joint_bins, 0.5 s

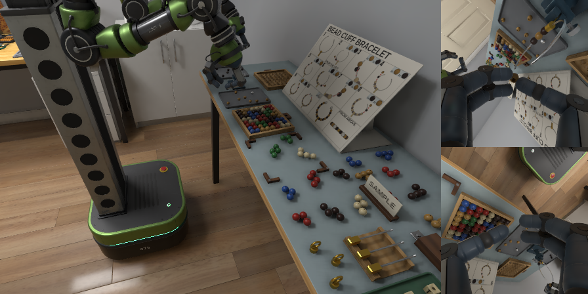R joints 21 -15 129 -4 -83 -152, 384 -306 962, 0 26 -96, -71 68 19, 13, tips 0 -16 129, 12 14 130, -12 14 130. L joints -8 7 96 22 -70 -126, 541 3 960, -8 -80 -59, 81 29 -51, 3, tips 0 10 129, 12 -11 131, -12 -9 131. Torso joints 716. Base. Camera 190 -990 1308, 20 75 -63, 97 -26 0

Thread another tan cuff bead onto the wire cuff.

128 128 128 128 128 128 26 128 128 128 128 128 128 128 128 128 124 128 124 127 133 130 3 128 128 128 128 128 128 128 128 128 128 128 128 128
